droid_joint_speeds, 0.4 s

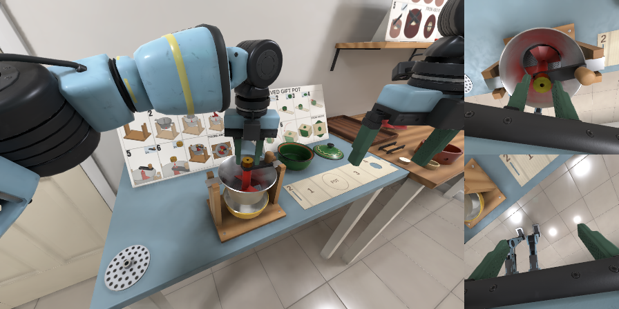R joints 148 53 -83 102 -68 112 -125, 462 -285 263, 0 0 -100, 0 -100 0, 110. L joints 144 0 -95 63 111 -96 62, 548 -38 198, 0 1 -100, -3 -100 -1, 35. Torso joints 330. Head 0 34. Camera 227 0 429, 83 0 -56, 0 -100 0

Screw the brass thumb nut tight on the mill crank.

[0.00, 0.00, 0.00, 0.00, 0.00, 0.00, 0.00, 0.00, 0.09, 0.00, -0.15, 0.00, 0.15, 0.09, 1.92, 0.68, -0.002, 0.00, 0.00]
